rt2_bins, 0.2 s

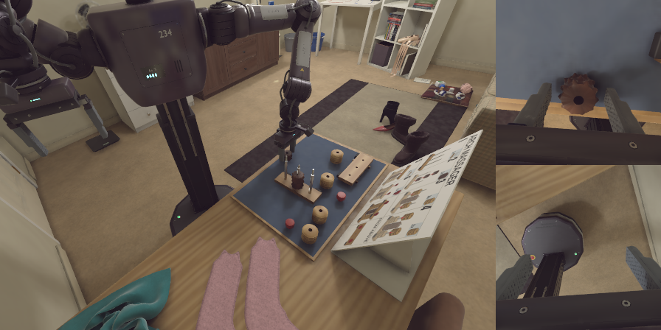R 367 -249 397, 0 0 -100, 0 -100 0, 110. L 292 355 34, 0 0 -100, 35 -94 0, 62. Base. Camera 901 -57 662, -68 26 -68, 43 90 -9

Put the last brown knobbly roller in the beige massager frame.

0 128 128 128 128 128 128 0 128 129 127 128 128 128 204 128 128 128
